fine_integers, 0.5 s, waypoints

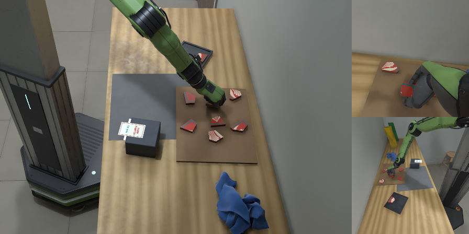R 117 -697 35, 25 -2 -97, -7 -100 0, 22, tips 15 21 124, 15 74 125, 6 43 69, -10 41 62. Base. Camera -972 -904 1231, 61 20 -77, 38 -92 6
11688,-69684,3457,31051,-1033,3990,2216,1491,2130,12443,1529,7357,12516,620,4335,6906,-1010,4090,6162,0,0,0

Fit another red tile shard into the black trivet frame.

11728,-69614,5399,31115,-1036,3609,739,1563,2448,12431,1572,7020,12435,619,4331,6871,-1008,4107,6165,2,0,1
